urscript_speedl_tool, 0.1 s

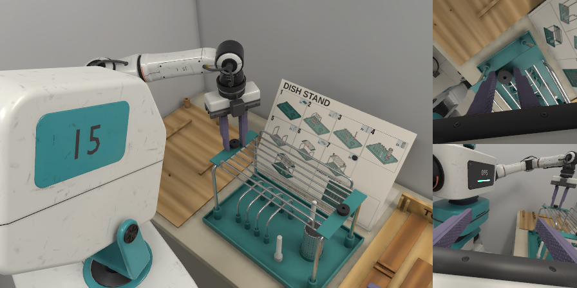R 183 665 280, -82 7 57, 57 2 82, 128. L -1 739 803, 0 100 0, 94 0 33, 35. Base. Camera 990, -4 68 73, 100 7 0

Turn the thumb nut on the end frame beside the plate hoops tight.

speedl(in_tool([0.000, 0.000, 0.000, 0.00, 0.00, 0.00]), a=5) # right
rq_move(0) # right
speedl(in_tool([0.000, 0.000, 0.000, 0.00, 0.00, 0.00]), a=5) # left
rq_move(185) # left
set_base([0.000, 0.000, 0.00])
